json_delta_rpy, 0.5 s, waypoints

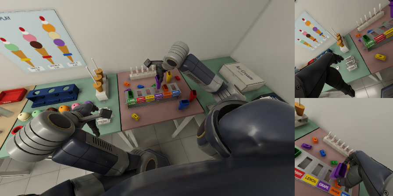R 485 -249 1013, 0 -1 -100, 99 -16 0, 28, tips 15 17 124, 15 74 126, 6 45 62, -10 43 56, -22 41 51. L 327 118 1025, 0 0 -100, -100 0 0, 96, tips 15 12 123, 21 -106 124, 4 -106 125, -13 -107 122, -28 -104 102. Base. Camera 100 -27 1421, 54 -21 -82, -36 -93 0

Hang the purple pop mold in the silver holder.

{"right": {"position": {"x": -5.7, "y": 7.0, "z": -13.4}, "rotation": {"roll": 0.6, "pitch": 0.3, "yaw": 1.2}, "grip": 0.13, "thumb": {"thumb_x": 0.9, "thumb_y": 16.5, "thumb_z": -2.9}, "index": {"index_x": 1.8, "index_y": -17.0, "index_z": -3.3}, "middle": {"middle_x": 0.0, "middle_y": -0.3, "middle_z": 0.2}, "ring": {"ring_x": -0.1, "ring_y": 0.2, "ring_z": -0.3}, "little": {"little_x": 0.5, "little_y": -0.5, "little_z": 0.4}}, "left": {"position": {"x": 0.0, "y": -0.3, "z": -0.1}}, "base": {"forward": 0.1, "left": 0.0, "turn_left": 0.0}}
